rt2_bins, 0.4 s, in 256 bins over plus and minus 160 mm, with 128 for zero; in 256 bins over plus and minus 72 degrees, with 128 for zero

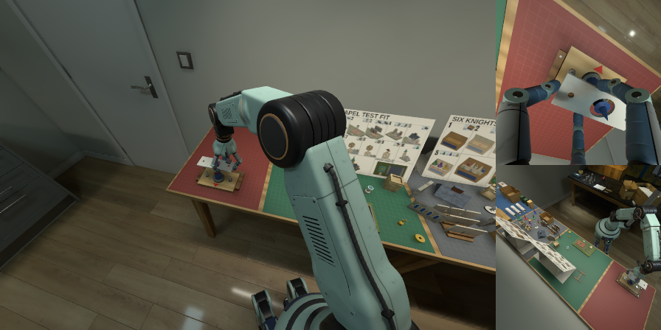R 553 141 124, 1 5 -100, 52 85 5, 64, tips 0 -39 146, 35 20 146, -35 20 146. Base. Camera 51 187 656, 66 -19 -73, -28 -96 0

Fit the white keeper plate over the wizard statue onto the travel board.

0 128 128 96 128 128 128 168 128 128 128 128 128 128 128 128 128 128 128 128
